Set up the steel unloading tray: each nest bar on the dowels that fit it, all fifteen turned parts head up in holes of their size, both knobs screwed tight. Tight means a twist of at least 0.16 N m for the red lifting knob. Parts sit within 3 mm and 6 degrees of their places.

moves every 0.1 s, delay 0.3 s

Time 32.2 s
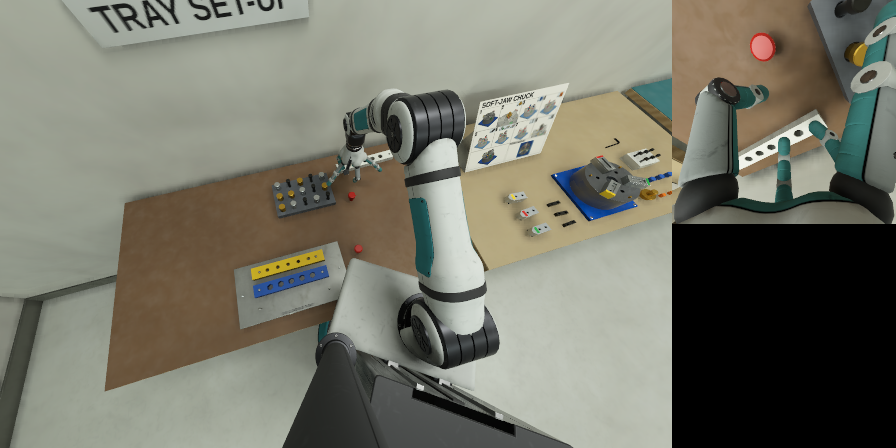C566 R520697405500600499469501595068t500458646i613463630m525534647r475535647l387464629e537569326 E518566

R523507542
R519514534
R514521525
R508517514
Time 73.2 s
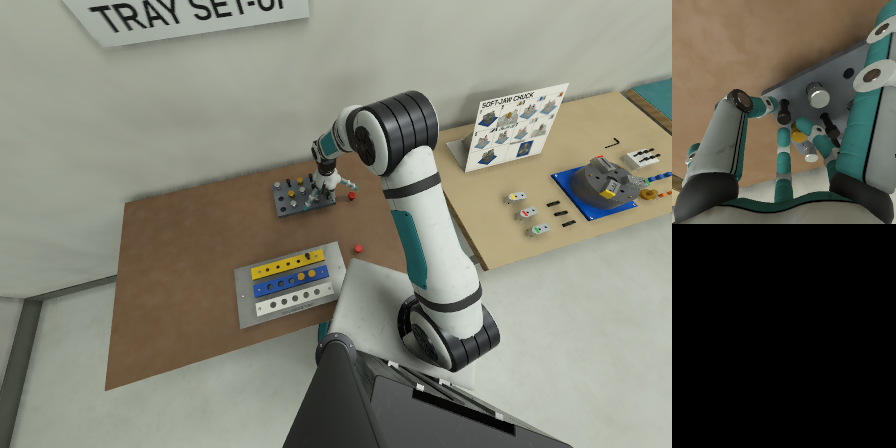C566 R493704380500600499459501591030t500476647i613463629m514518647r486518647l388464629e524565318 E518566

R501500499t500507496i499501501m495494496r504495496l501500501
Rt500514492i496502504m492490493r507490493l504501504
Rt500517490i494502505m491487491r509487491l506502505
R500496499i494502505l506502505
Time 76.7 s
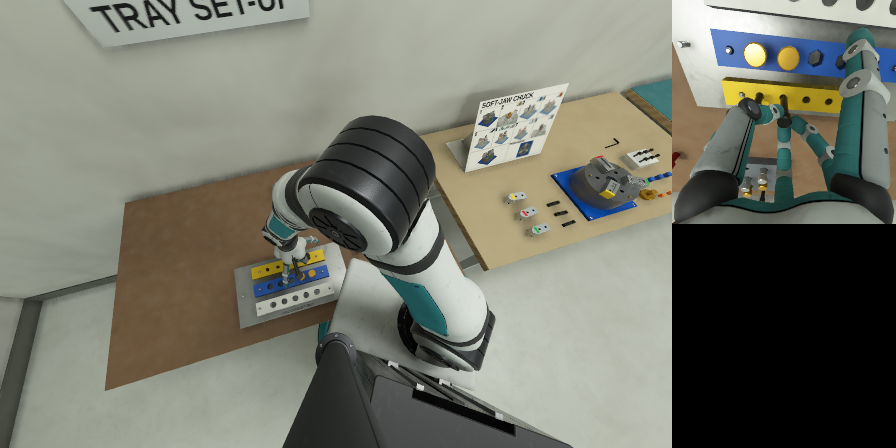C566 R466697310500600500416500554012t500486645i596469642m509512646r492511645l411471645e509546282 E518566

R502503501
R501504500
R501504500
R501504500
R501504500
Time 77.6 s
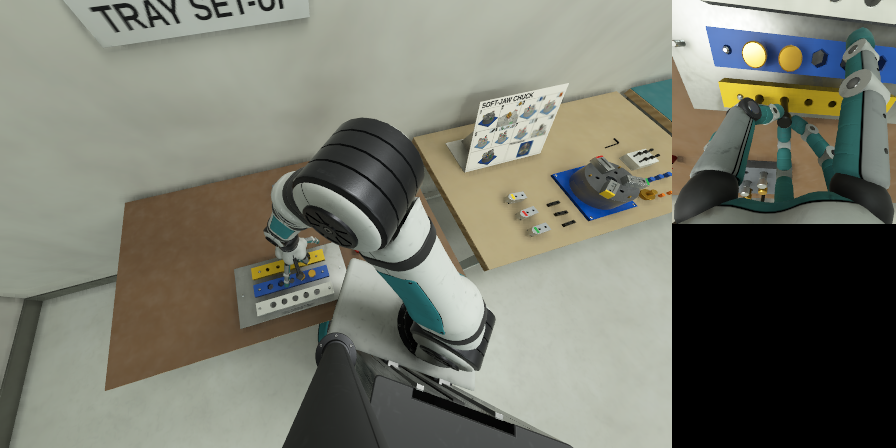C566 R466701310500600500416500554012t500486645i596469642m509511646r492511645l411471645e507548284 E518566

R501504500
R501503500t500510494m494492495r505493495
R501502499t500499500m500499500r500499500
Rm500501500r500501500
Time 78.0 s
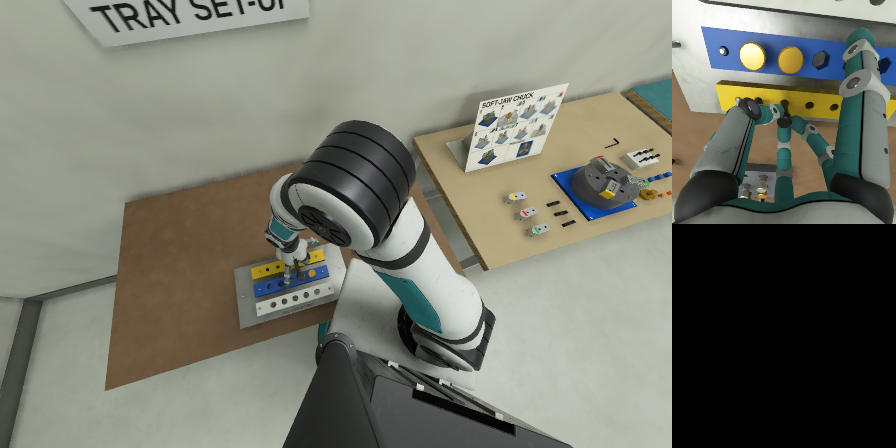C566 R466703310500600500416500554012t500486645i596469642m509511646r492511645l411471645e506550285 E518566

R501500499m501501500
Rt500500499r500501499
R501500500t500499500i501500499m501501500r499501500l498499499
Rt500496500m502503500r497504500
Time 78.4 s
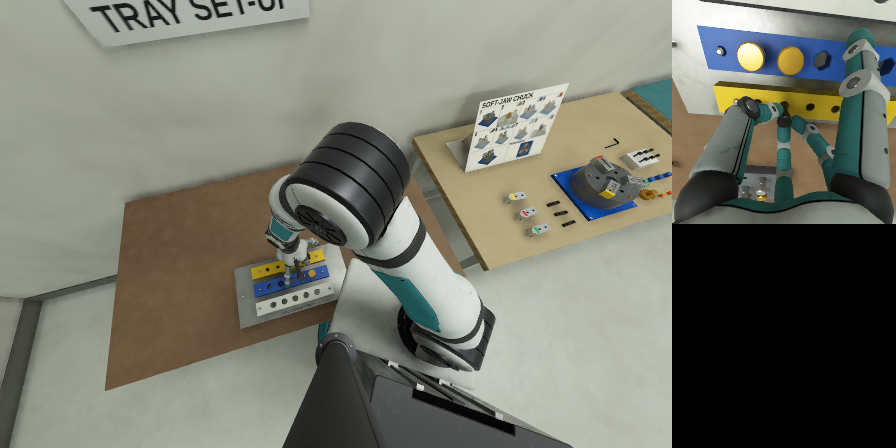C566 R466704310500600500416500554015t500484646i596469642m510513646r491512646l411471645e505550285 E518566

Rt500496500m502503499
Ri504499498l495499498
R501498500i509497493m501502500l489496494
R502487503t500495501i510496492m503504501r497504501l487496492
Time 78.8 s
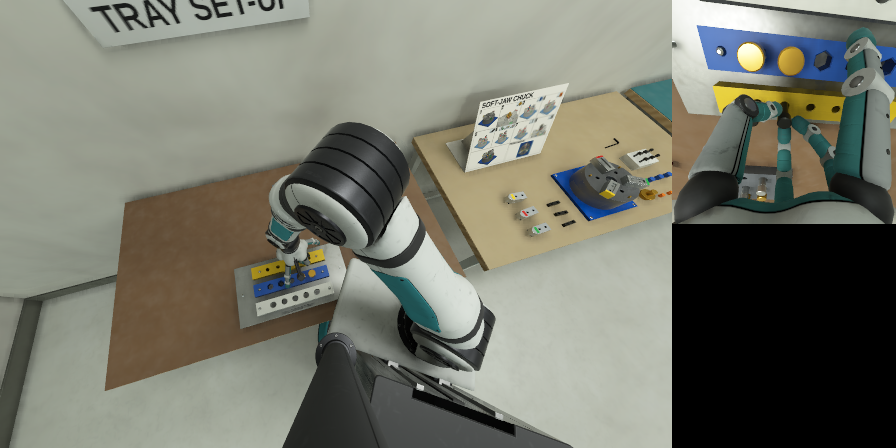C566 R466704310500600500416500554020t500482646i597469642m511515646r490515646l410471644e505551285 E518566

R503476508500501500500t500495501i509497493m503504501r497504501l487496491
R508478523500505500500i509497492r497503501l489497492
R512487539500509500500t500498500i507498494l492497494
R514494549500511500500i507498494r499501500l494498495
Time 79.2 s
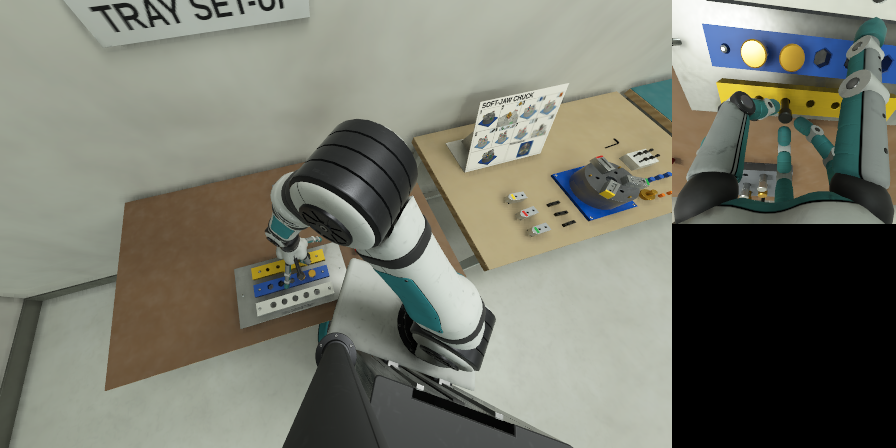C566 R466699312500600500416500554031t500476646i604466637m514519646r487519646l397467637e509548284 E518566

R515498551500511500500i505498495m500501500
R515499549501511500500
R515499549501511500500i503499497
R515499549501511500500i502499498
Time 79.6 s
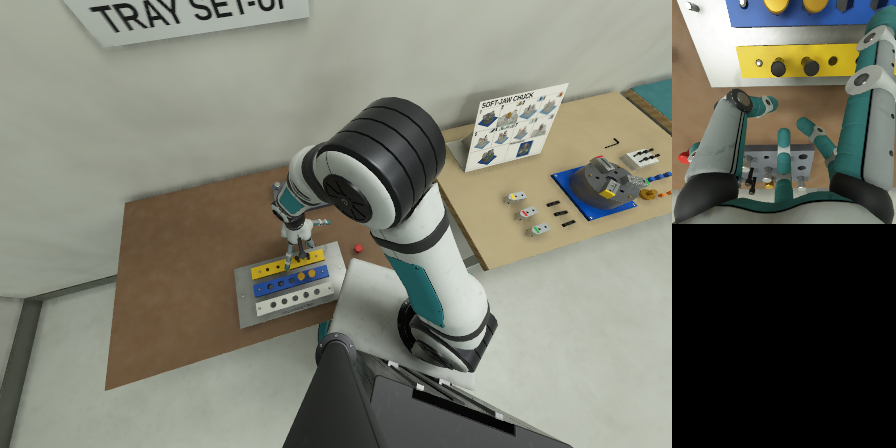C566 R471696328500600499424500565034t500474646i610465632m515520646r485520647l388464630e513547289 E518566

R515500549500511500500
R514500549500510500500i504499497
R514499549501510499500
R515498548501511499500i502499498
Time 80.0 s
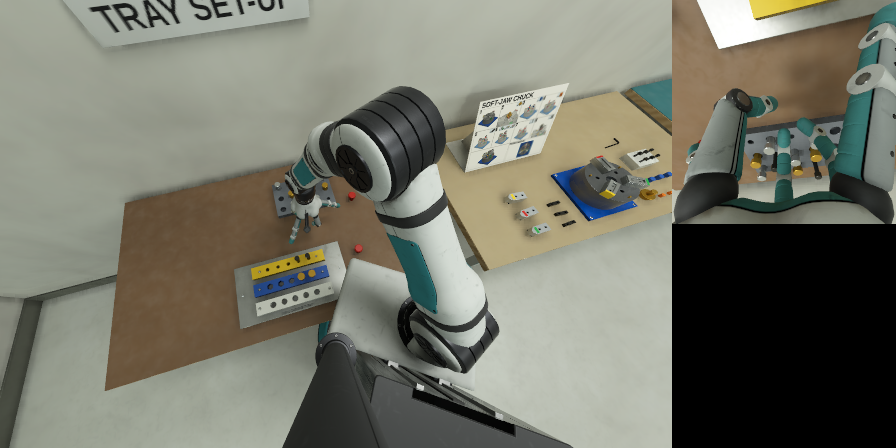C566 R478696353499600499437500578035t500474646i610464632m515521646r485521647l387464629e517553302 E518566

R515499548501511500500i501500499
R515500549501511500500
R514500547501511500500
R512504539501509500500
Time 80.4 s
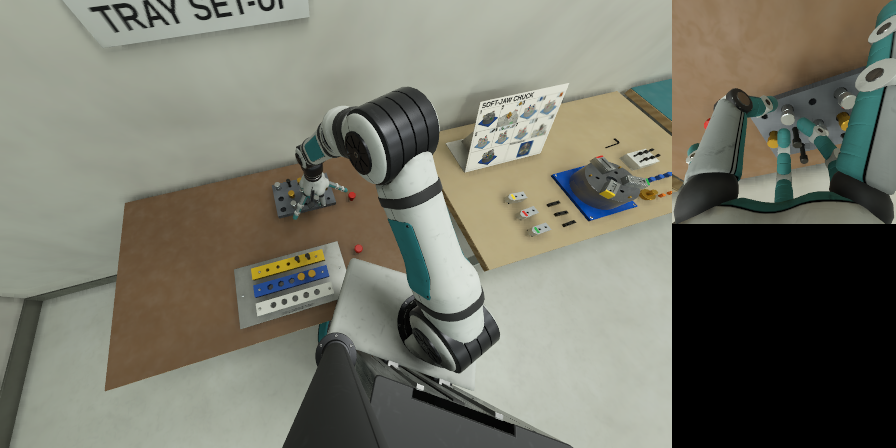C566 R484696374500600499451501587035t500474646i613463629m515521646r485521647l387464629e520561312 E518566

R509508529501506500500
R505506516501503500500
R502501504
hold
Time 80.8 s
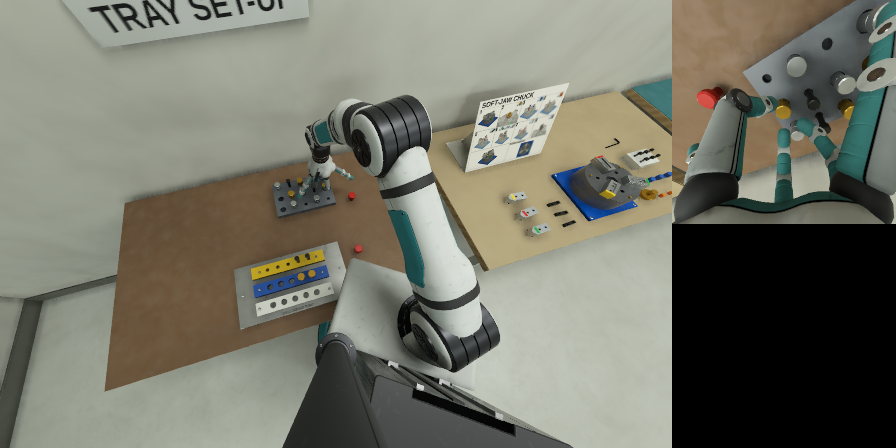C566 R489698391500600499462501592035t500474646i613464629m515521646r485521647l387464629e522568319 E518566

R501499498
hold
hold
R501509499
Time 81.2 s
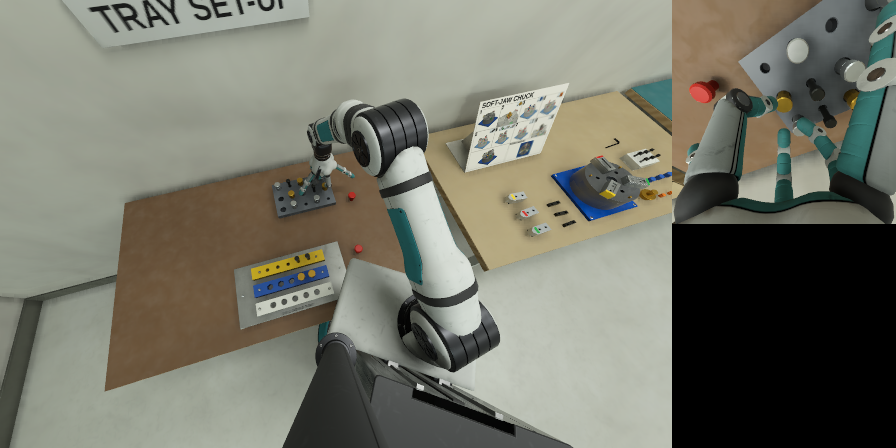C566 R490699393500600500463500593035t500474646i613464629m515521646r485521647l387464629e523571322 E518566

R501520498
R501523498
R500519499t500501500m499499500r501499500
R500510499t500505500m498496500r503496500
R501503498
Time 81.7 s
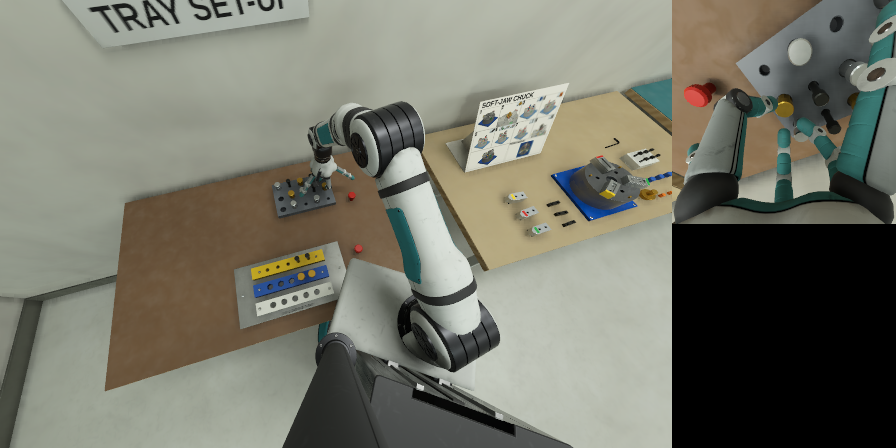C566 R490705393500600500463500593035t500474646i613464629m515521646r485521647l387464629e522575324 E518566

R501499499t500505500m497496500r503496500
R501500499t500501500m499500500r501499500
Rt500506497i498500502m497496497r504495497l502500502
R500500499t500513492i494502505m493490493r508489493l506502505
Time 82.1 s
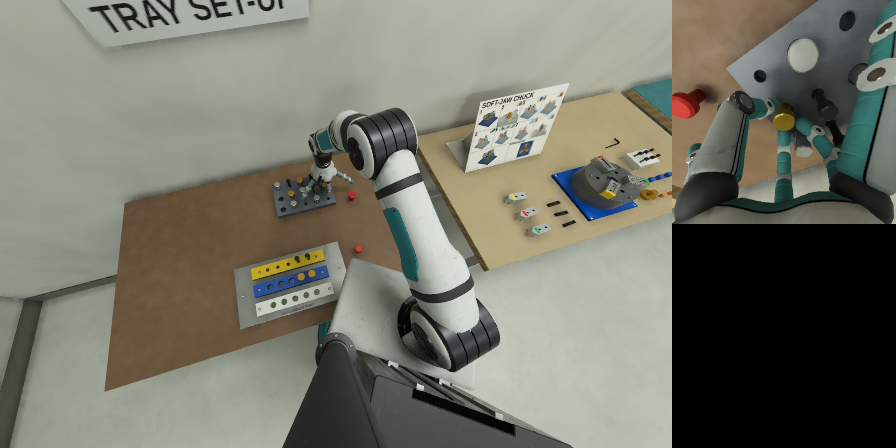C566 R490709393500600500463500593028t500478646i613464629m513518647r487518647l387464629e522577325 E518566

Rt500520487m489484489r512484488
R501496498t500521487i494502505m488484489r512483488l506502505
R501486498i494502505l506502505
R500474498t500520487i494502505l506502505
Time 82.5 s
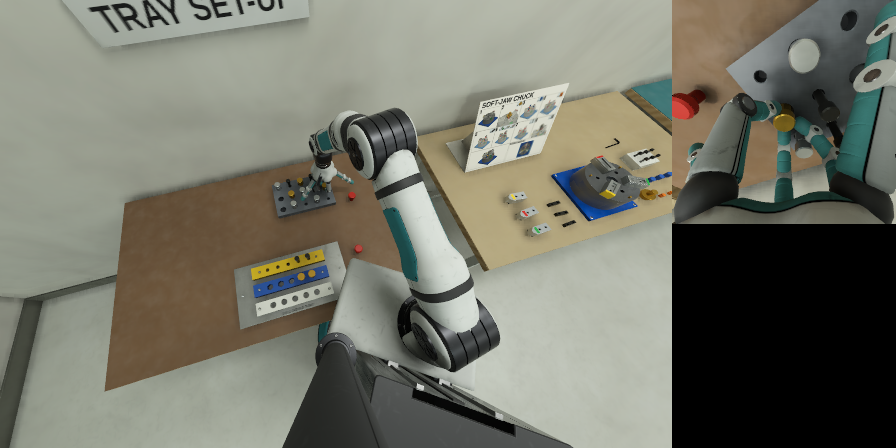C566 R490710393500600500463500593022t500482645i609465632m511516645r489516646l391465633e521578325 E518566

R498461493500498500500i494502504l506502504
R497456484500496500500i494502504l506502504
R493463470500495500500i493502504l505502503
R489476457499494500500i493502504l506502503
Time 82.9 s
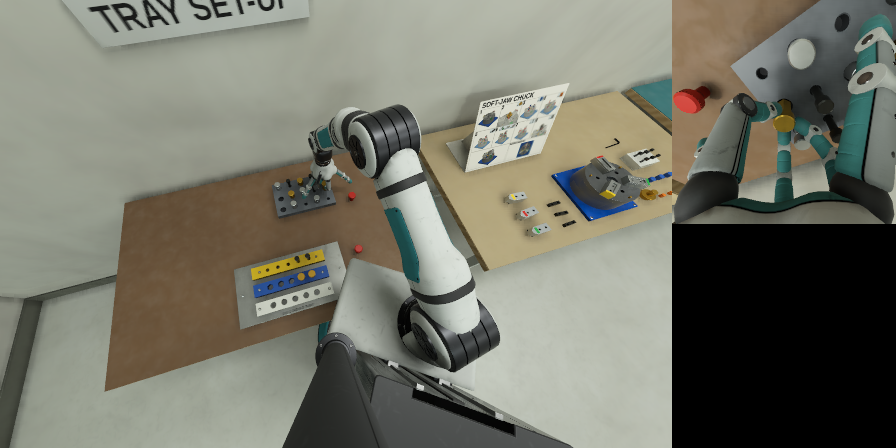C566 R490704393500600500463500593021t500482645i603467637m511515645r489516645l397467637e522574323 E518566

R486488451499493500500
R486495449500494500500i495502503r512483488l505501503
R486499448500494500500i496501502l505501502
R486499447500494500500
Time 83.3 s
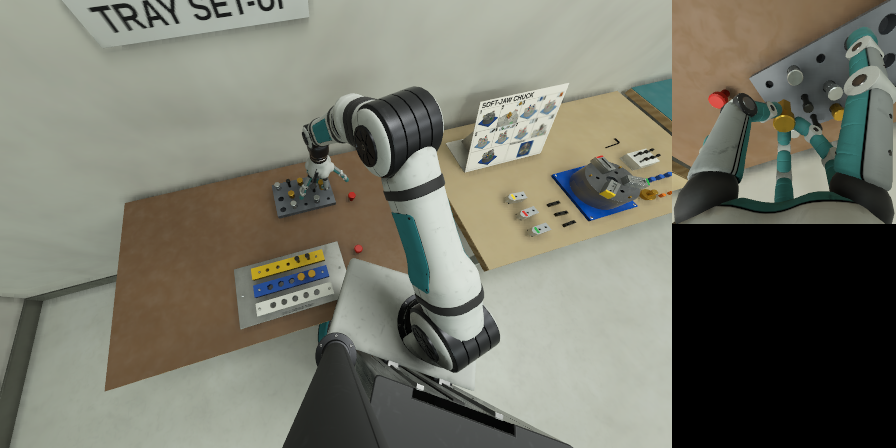C566 R485689379500600500455500589021t500482645i594469643m511515645r489516645l405469642e522557310 E518566

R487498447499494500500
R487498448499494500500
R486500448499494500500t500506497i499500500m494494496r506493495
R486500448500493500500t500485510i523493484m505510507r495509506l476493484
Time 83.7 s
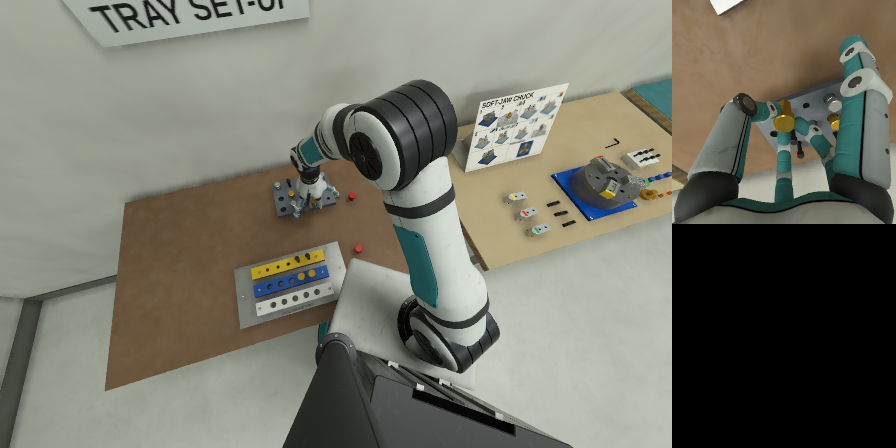C566 R480689359500600501448499586020t500482645i590471645m510514644r489516646l410471645e520551302 E518566

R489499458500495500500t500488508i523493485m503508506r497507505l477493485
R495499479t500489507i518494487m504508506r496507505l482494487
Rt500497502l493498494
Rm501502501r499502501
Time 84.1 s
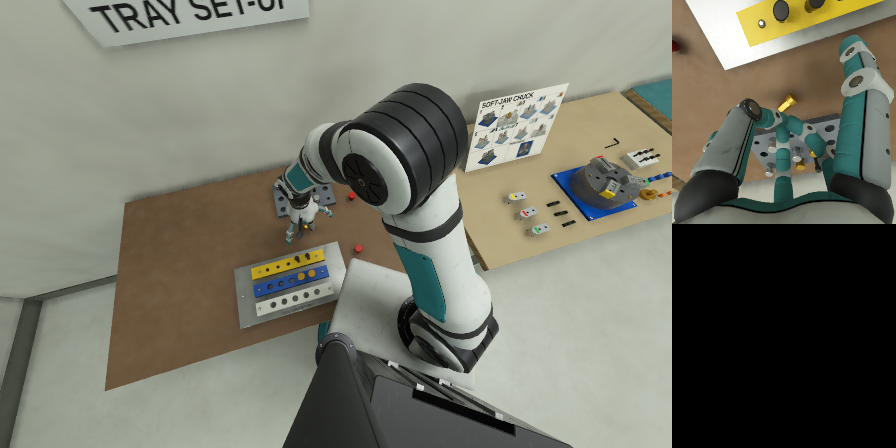C566 R473689335500600501439500579007t500489642i601467638m508509643r492509643l399467638e517545290 E518566

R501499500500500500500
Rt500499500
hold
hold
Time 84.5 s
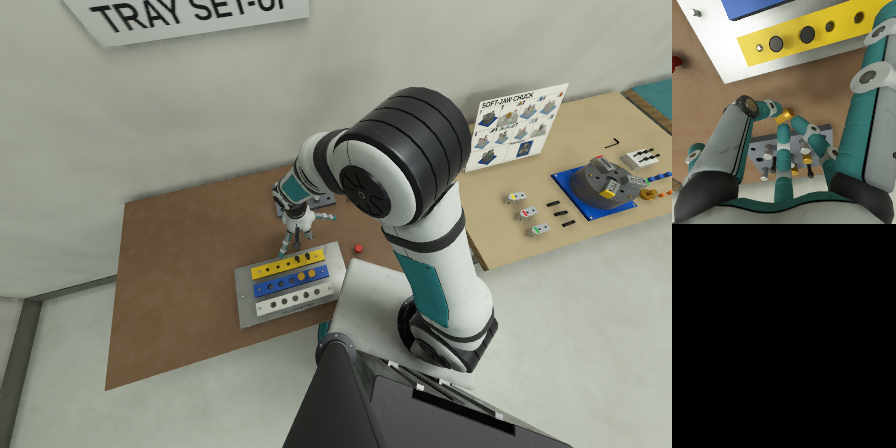C566 R472689332500600500439500579019t500483646i612463630m510514647r490514646l388464629e517545289 E518566

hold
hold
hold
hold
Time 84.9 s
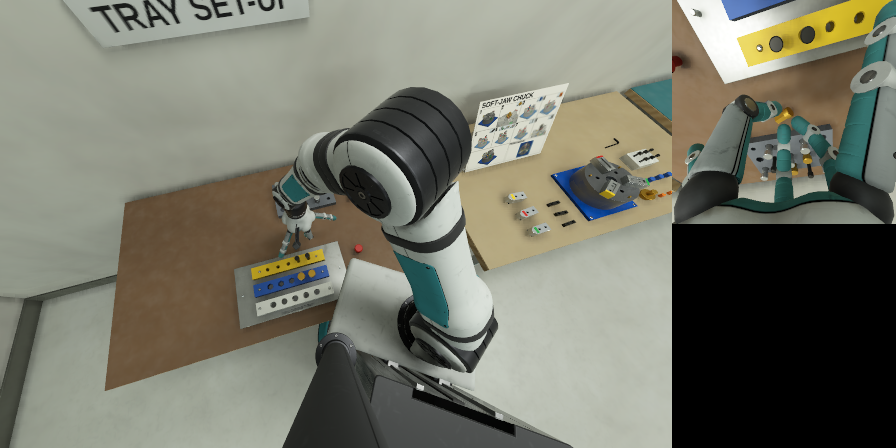C566 R472689332500600501439500579019t500482646i612463629m510515647r490514646l387464629e517545289 E518566

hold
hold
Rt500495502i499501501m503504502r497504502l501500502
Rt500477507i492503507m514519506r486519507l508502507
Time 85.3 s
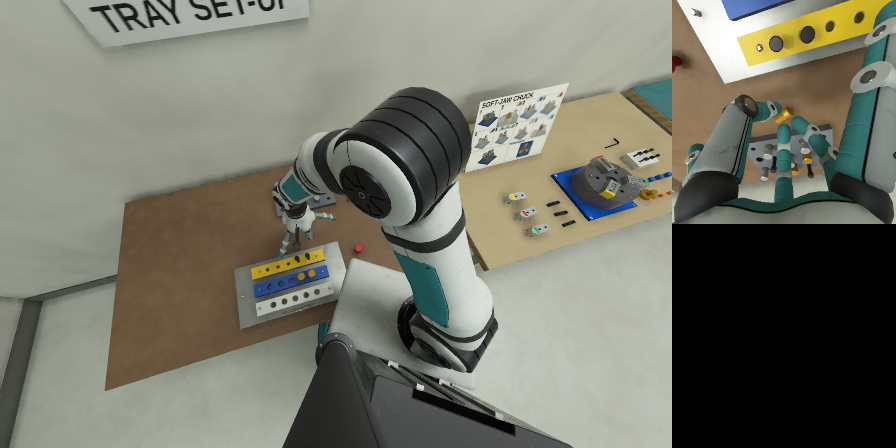C566 R472689332500600501439500579020t500482646i612463629m510515647r490514646l387464629e517545289 E518566

Rt500458507i483506513m529539506r471540506l518506514
Rt500446501i477507514m536549499r465549499l523508515
Rt500455495i481506510m529540493r471540493l518506509
Rt500469493m517523493l507502503
Rt500484495l503501500
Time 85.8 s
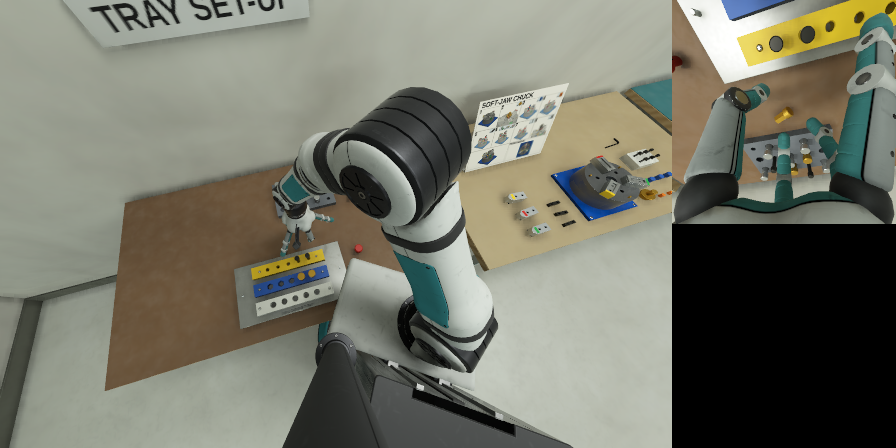C566 R472689332500600501439500579085t500450654i601467639m530541654r470541654l401468641e517545289 E518566

Ri498501501
Rt500500499i498501501r499500500
R501496506500501500500t500510500i495502501m498497500r502497500l504501500
R500492518500503500500t500513500i492502501m496494500r505494501l507502500
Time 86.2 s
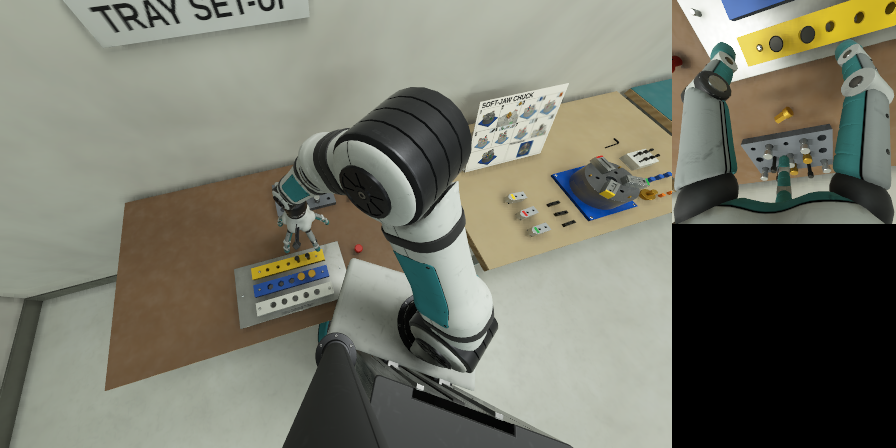C566 R472689332500600501439500579158t500409647i586472646m552572647r448572647l415472647e517545289 E518566

R500494530500505500500t500511500i490503500m494492500r506492500l509503500
R500500538500508500500t500508499i490503499m494492499r506491499l509503499
R501513536500509500500i491503499m494492499r506492499l509503499
R500528526500509501500t500504500i491503500m494492500r506492500l509503500
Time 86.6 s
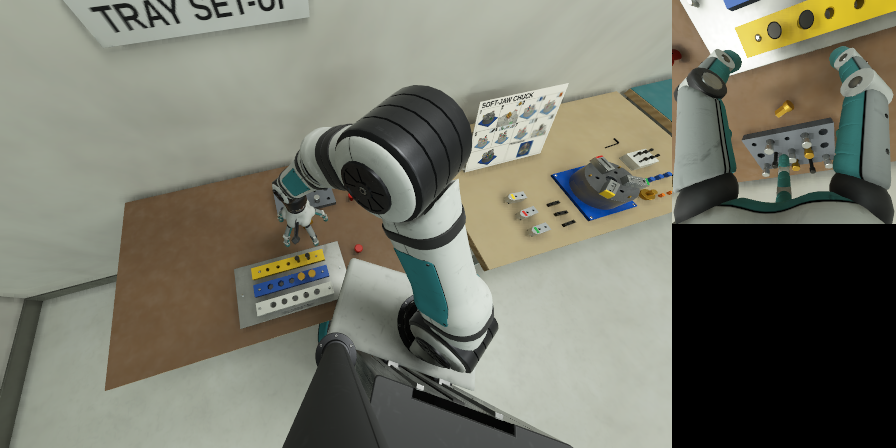C566 R472687340500600501442500582144t500422647i578475647m548566647r452566647l422475647e517546292 E518566

R500534514500507501500t500504500i490503500m494492500r506492500l510503500
R501531506501505500500t500506500i489503500m493491500r506491500l510503500
R501520501501503500500t500507500i489504500m493491500r507491500l510503500
R501508499t500508500i489504500m493491500r507491500l510503500
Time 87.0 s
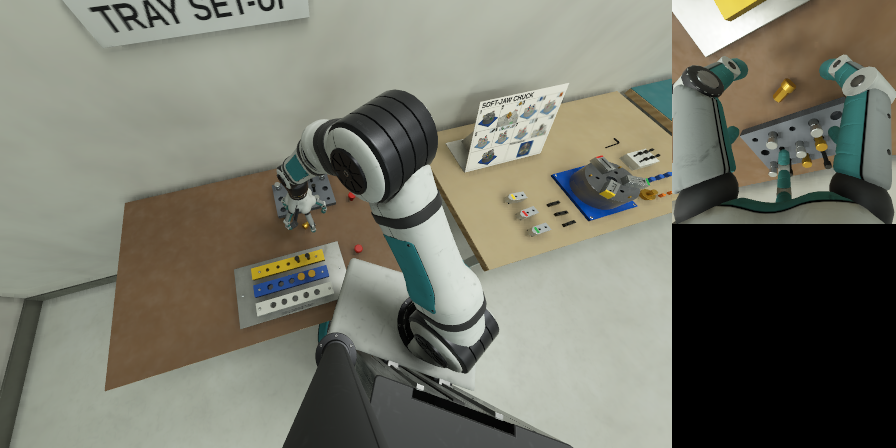C566 R471697351500600499453501588123t500428647i566479647m541556647r460555647l434478647e513555302 E518566

Rt500508500i489504500m493491500r507491500l511504500
Rt500508500i489503500m493491500r507490500l511504500
Rt500508500i489503500m493491500r507490500l511504500
Rt500509500i489504500m493490500r507490500l511503500
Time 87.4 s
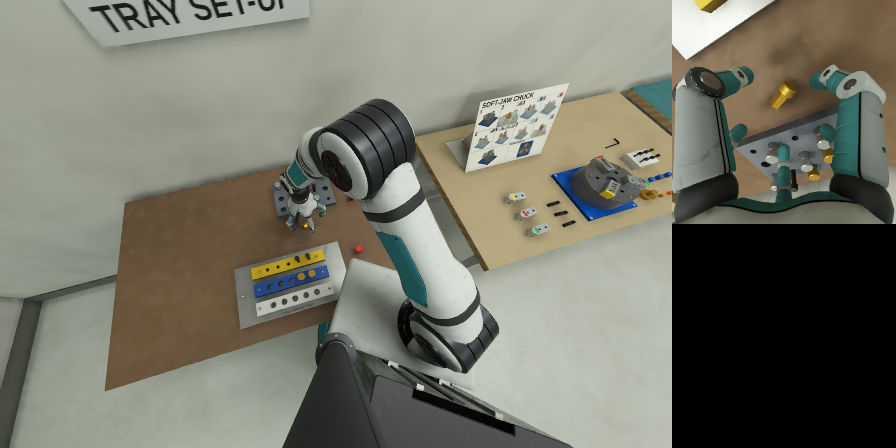C566 R472703352500600500455500589102t500436647i554483647m533546647r467546647l444482647e512559304 E518566

R500499498t500510500i489504500m493490500r507491500l511503500
Rt500510500i495502500m497496500r503496500l511503500
Rt500510500i495501500m497496500r503496500l506502500
Rt500511500i497501500m498497500l504502500
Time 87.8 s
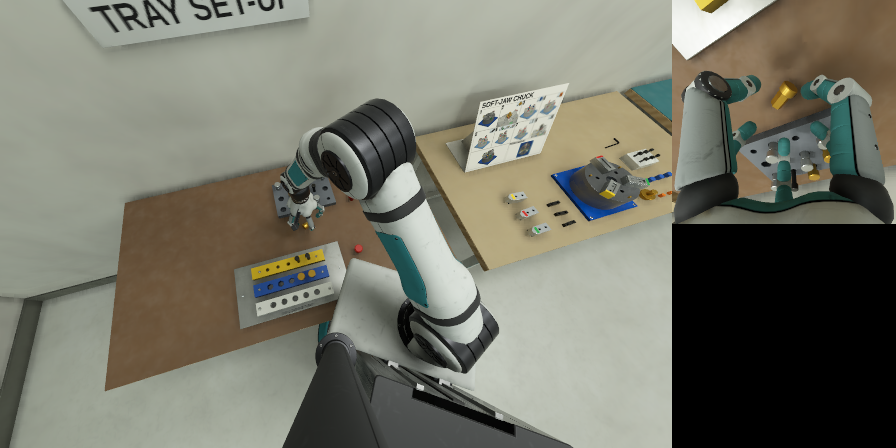C566 R472703352500600500455500589072t500449647i539487647m524533647r476533647l459487647e512559304 E518566

Rt500501499i497501499m499497499l503501499
Rt500507498i487504496m492489496r508489496l513504496
R500500498501500499500t500502500i499500500m500499500r500499500l501500500
R498505495505499495500t500503501l497499501
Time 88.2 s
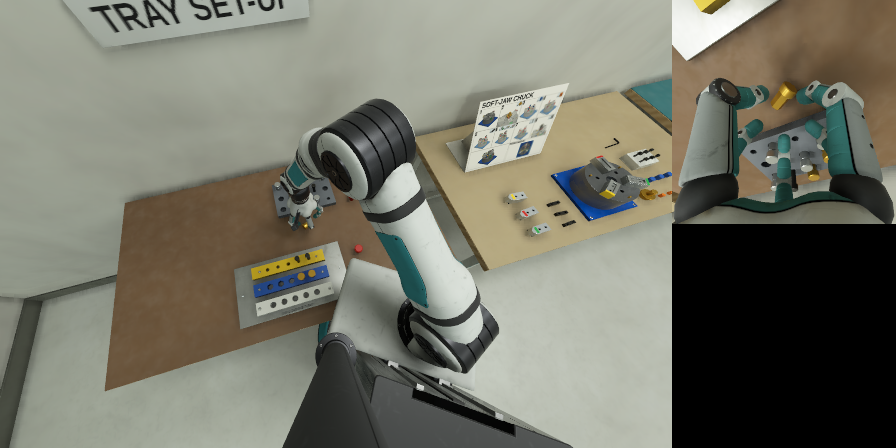C566 R472703352500600500455500589059t500460647i535489647m521530647r479530647l465489647e512559304 E518566

R496510491509498491500t500500501i502500501m501501501r499501501l498499501
R495513489511498490500t500502501i503499501m501502501r498502501l497499501
R496513490510498491500t500502500
R498513494506499495500
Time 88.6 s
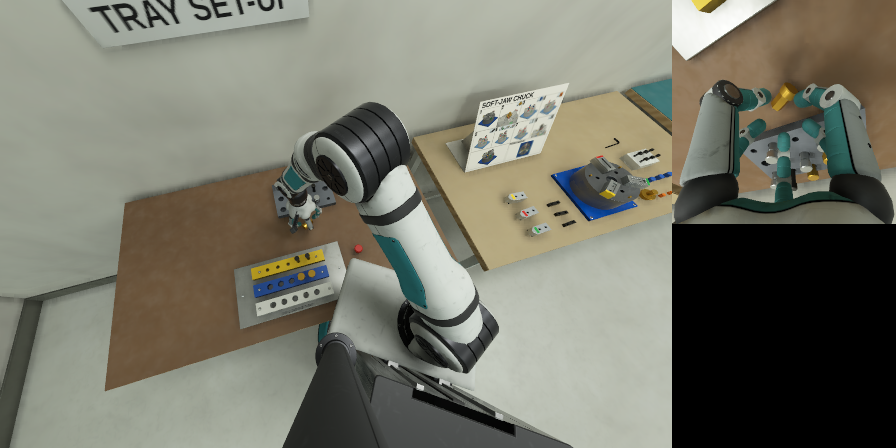C566 R471705350507600507454497589053t500463647i532489646m520527646r480527646l468489646e508560302 E518566

R500513498l499500500
R501512500r500501500
R501511500
R500508499
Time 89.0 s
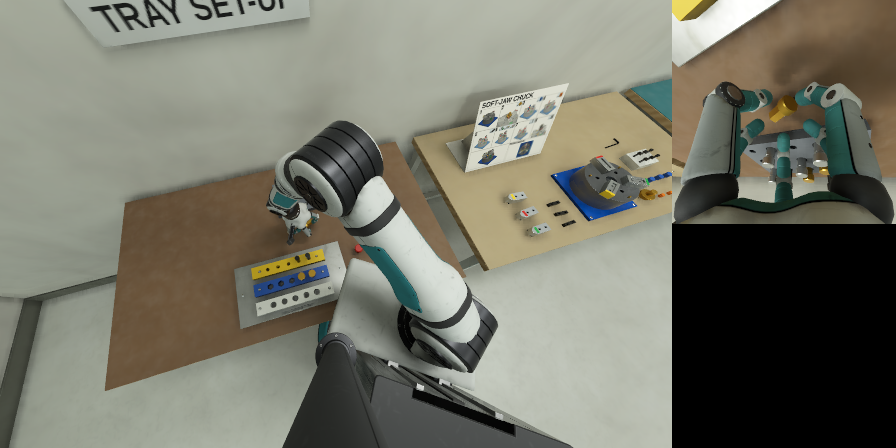C566 R470711348515597516452493588054t500465647i534489647m520528647r479528647l467489647e502564301 E518566

R500505499
hold
hold
Ri500501500m500499500r500499500l501500500
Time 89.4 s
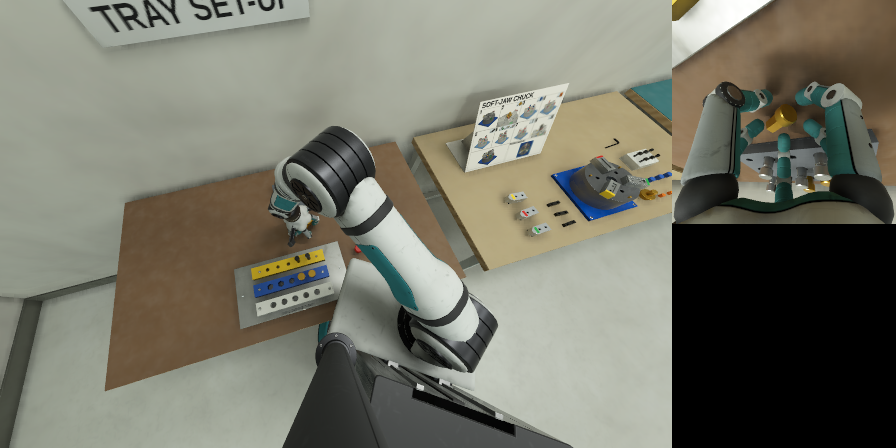C566 R470715348515598516452493588054t500465647i534489647m520528647r479529647l467489647e500567302 E518566

Rt500504500i496502500m498497500r502496500l504501500
Rt500507500i493503500m495494500r505494500l507502500
Rt500510500i490503500m494492500r506492500l510503500
R501499499t500511500i490503500m493491500r507491500l511504500
Rt500511500i489503500m497495500
Rt500505500i495502500m496495500r504495500l506502500
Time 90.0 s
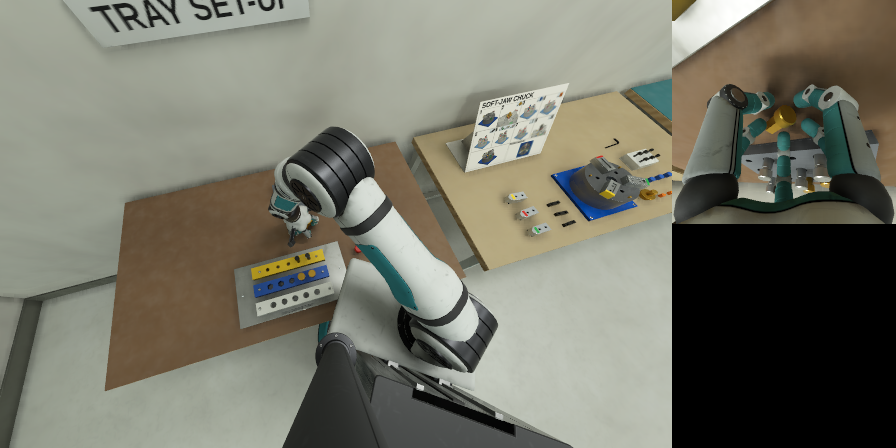C566 R470716348515598516452493588044t500470647i529491647m518524647r482525647l471490647e500567302 E518566

Rt500501499i499501499m499498499r502496498l503502498
Rt500505497i493502495m494492495r506490494l511504494
Rt500506496i492502495m493491494r507489493l512505493
Rt500507497i492502496m493491495r506488494l512506494
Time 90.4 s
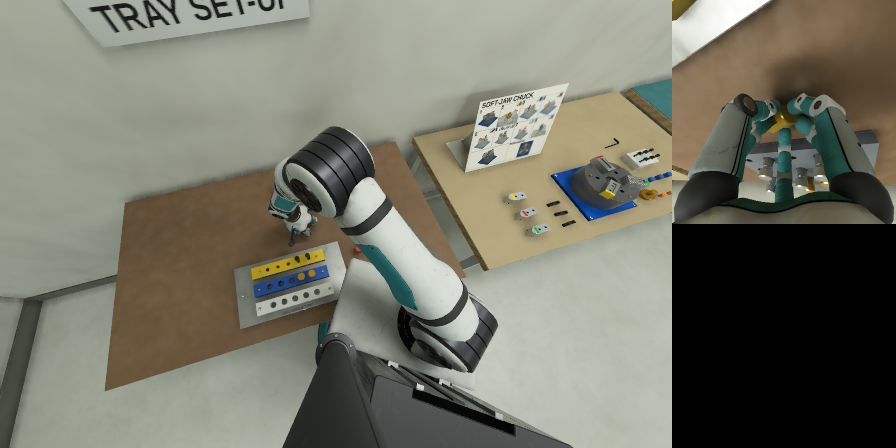C566 R470715348515597516452493588028t500479647i520494647m513518648r487520648l478492648e500567302 E518566

R501499499t500507497i493502497m493490494r505488494l511507494
R501498499500500500500t500508496i492502496m493489493r505487494l512507494
R501495499t500509495i492503495m492488492r505487493l512508493
R501492499t500510495i491503495m492487492r504486493
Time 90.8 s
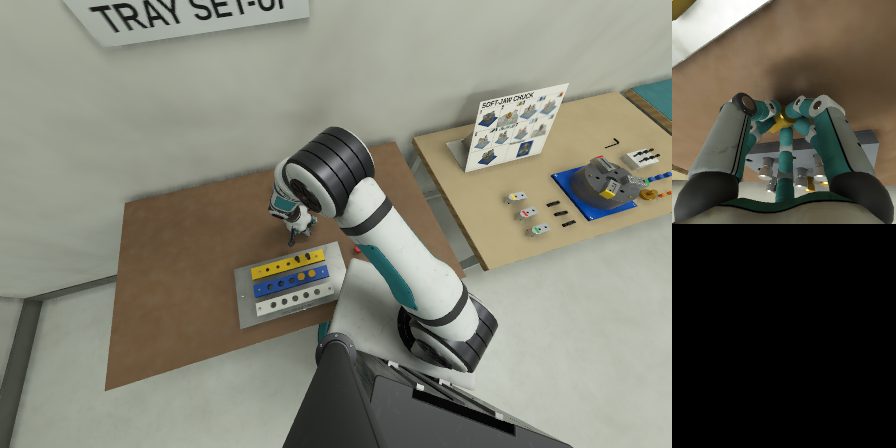C566 R470715348515597516452493587024t500480646i516495644m512517646r491519646l482491646e500567302 E518566

R500489499t500511494i490503494m492485491l510509493
R501487499m495487493r502491496l507507496
R501486499t500502499i498501499m497495497r501498499l502502499
R501485499t500502500i498501500m497496498r502497499l504502499
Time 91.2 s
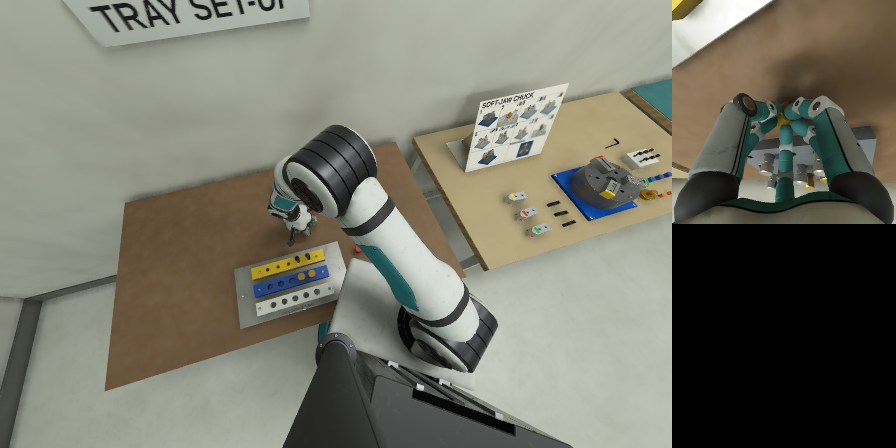C566 R470712348515597516452493587008t500487643i510497641m507511643r494508641l490496641e501565301 E518566

R501489499t500494504i509497506m504506505r495506505l493498505
Rt500497502i505499503m502502502r498503503l496499502
Rt500496502i507498504m503505503r496505504l493498503
Rt500497501i505499502m503504502r497504502l495499502
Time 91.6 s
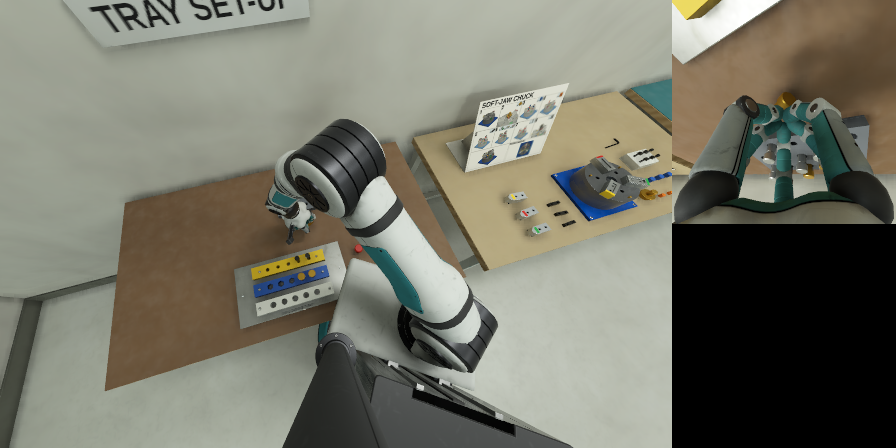C566 R470707348515597516452493587009t500486644i511496642m507510643r493509643l489496643e503561299 E518566

R501499499t500493501i507498502m505506502r495507502l492498502
Rt500491501i509497501m506508501r494508501l491497501
Rt500490500i510497500m506509500r494509500l490497500
Rt500489500i511497500m507509500r493509500l489496500
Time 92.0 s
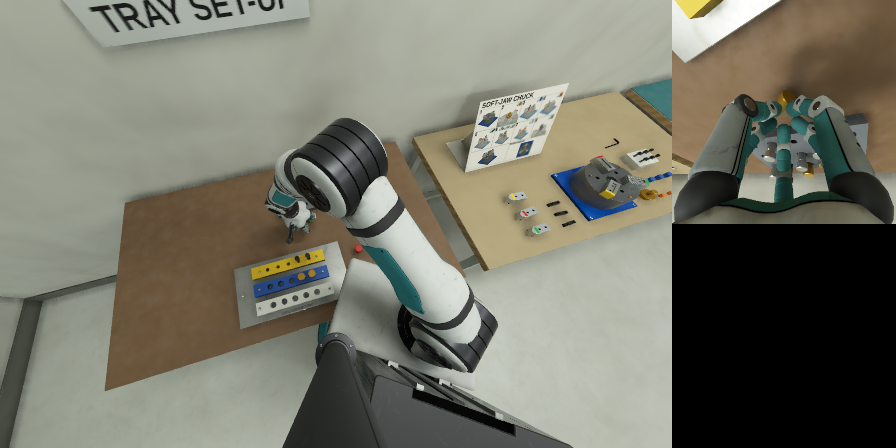C566 R470707348515597516452493588020t500481646i518494646m511515646r489514646l483494646e503561299 E518566

Rt500492500i509497500m505507500r495508500l491497500
hold
hold
Rr499501500
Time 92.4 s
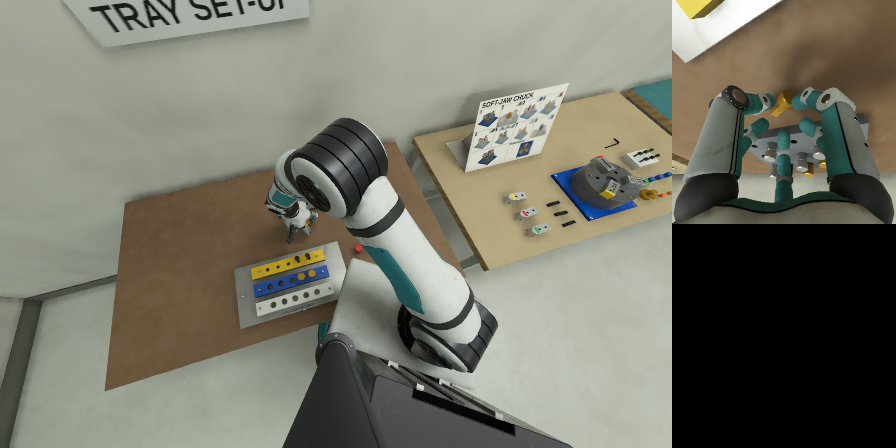C566 R470707348515597516452493588048t500467646i530490646m519525647r481526647l470490646e503561299 E518566

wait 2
R502509500500501500500
R503518500500502500500
R502518500
R501512499
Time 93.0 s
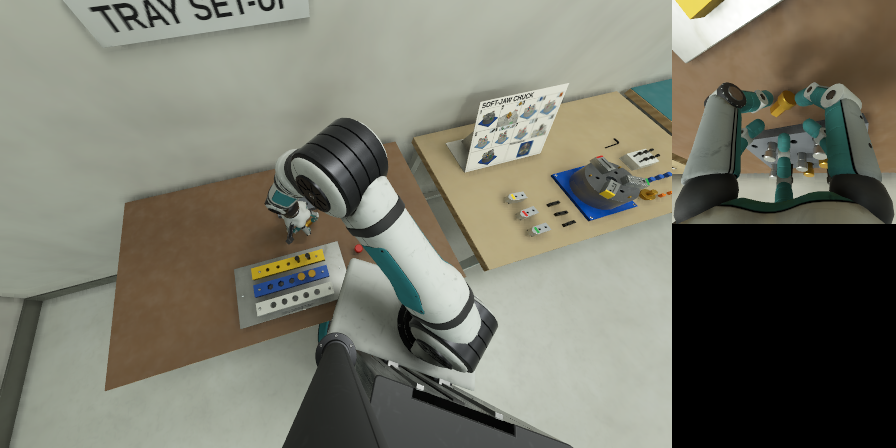C566 R470707348515597516452493588052t500466647i533489646m520527647r480528647l467489646e503561299 E518566

R501508499
R501505499t500502500i499500500m499499500r501498500l501500500
R501503499t500505500i496501500m497496500r503496500l504502500
Rt500508500i492503500m495493500r505493500l508503500
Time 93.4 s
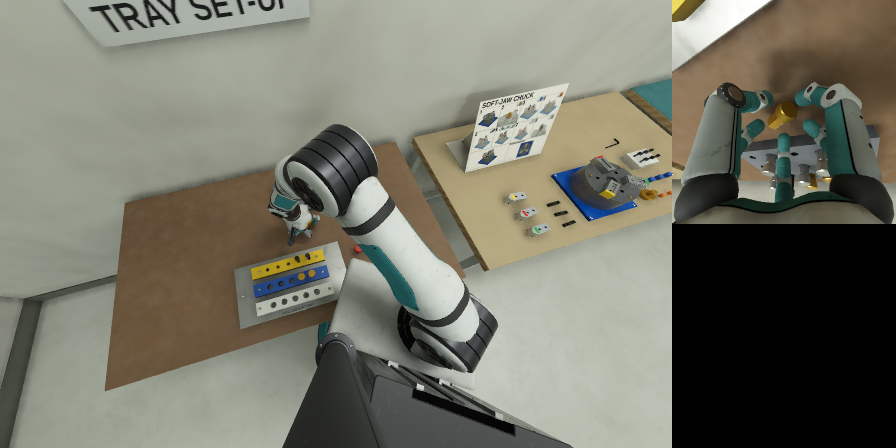C566 R470714348516597516454493588052t500466647i533489646m520527647r480528647l467489646e501567302 E518566

R501501499t500510500i490504500m493491500r506491500l510503500
Rt500511500i489504500m493490500r507491500l511503500
Rt500505500i491503500m497495500r500500499l505501500
R501500499t500504500i495501500m497496500l500501500
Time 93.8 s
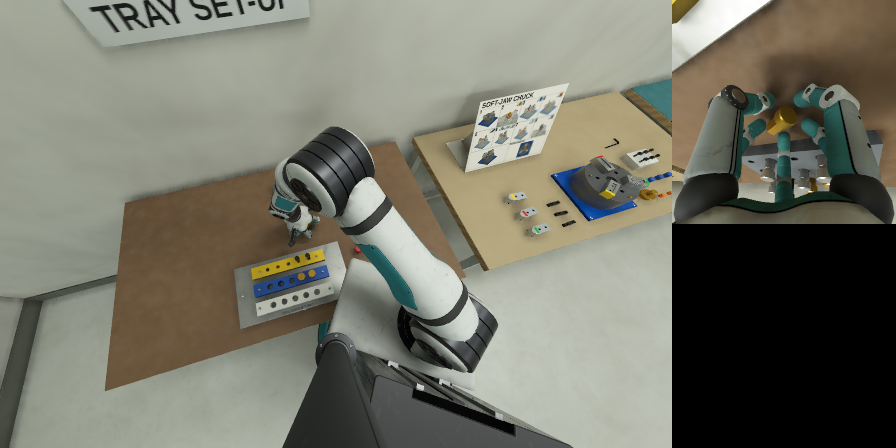C566 R470716348516597516454493588041t500472647i528491646m517523647r483524647l472491647e500568303 E518566

R501501499t500503498i497501498m496495497r504494497l505503497
Rt500509495i490503494m491488492r510484493l514505493
Rt500515492i482506489m486481486r514479489l522508488
Rt500517490i481506488m485479484r512479487l523510486
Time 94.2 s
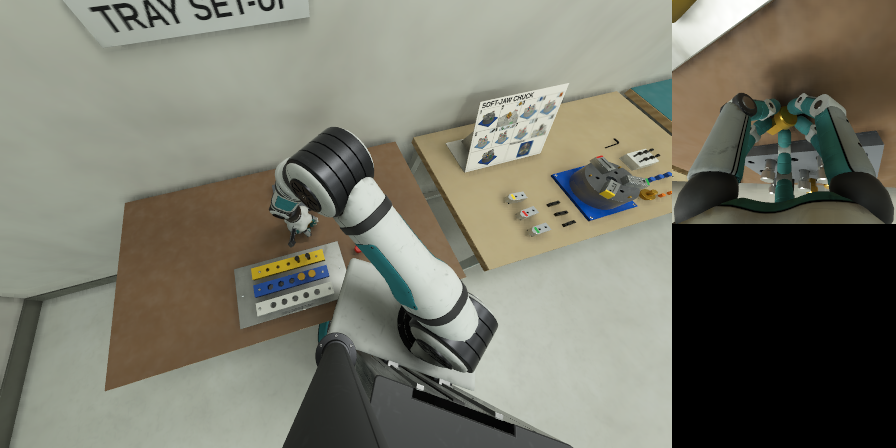C566 R470716348516597516454493588030t500480647i519494647m512517648r485522646l477492647e500568303 E518566

R501499499i483505489m486478484r507481489l517512489
Rm488477484r504481491l513513491
Rl512514491
Rm489476484
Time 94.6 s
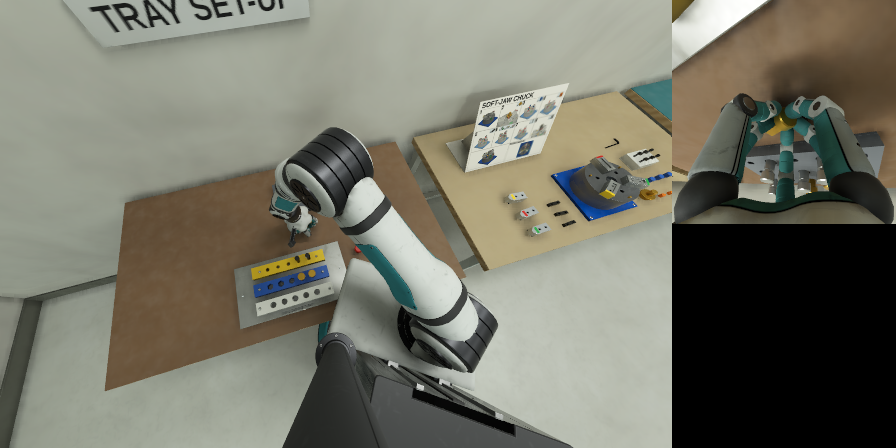C566 R470716348516597516454493588022t500481646i515496644m510517646r493517644l486490644e500568303 E518566

hold
R501498499i484504490r503480491l511515491
R501497499m490475483r502480490l511516491
R501496500
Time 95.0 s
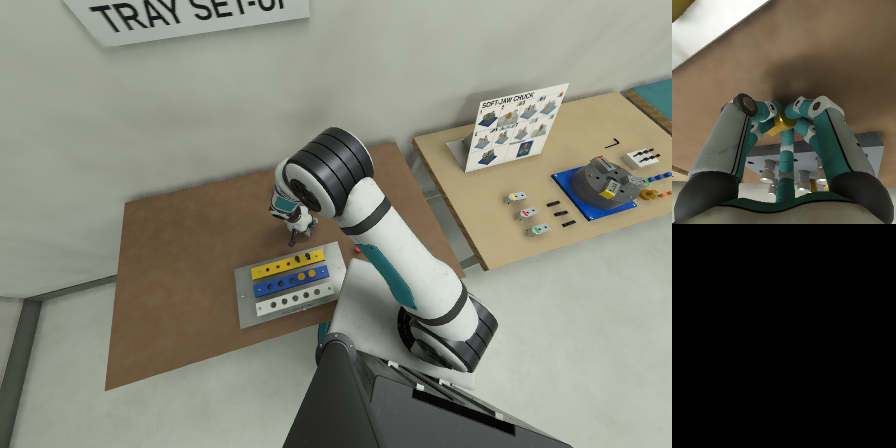C566 R470716348516597516454493588022t500482646i515495644m510516646r493517644l486490644e500568303 E518566

R501494500
R500492499t501516491m491474483r501479490l510518491
R500490499
R500487499
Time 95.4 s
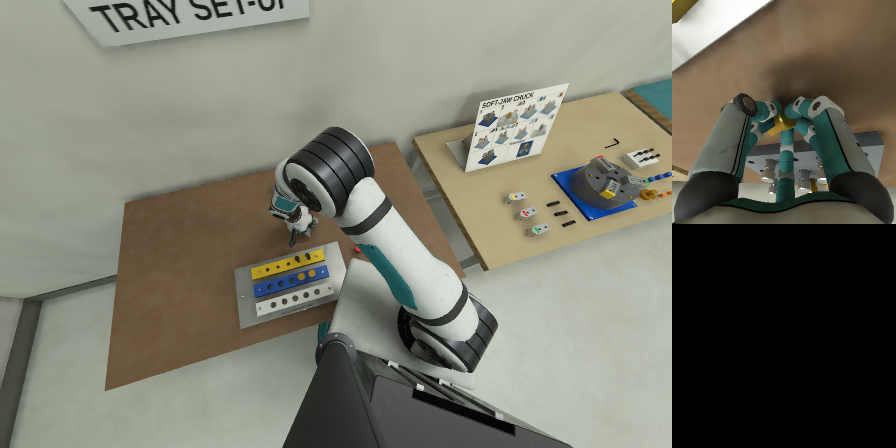C566 R471716348516597516454493588022t500481646i515495644m511516646r493517645l485490644e500568302 E518566

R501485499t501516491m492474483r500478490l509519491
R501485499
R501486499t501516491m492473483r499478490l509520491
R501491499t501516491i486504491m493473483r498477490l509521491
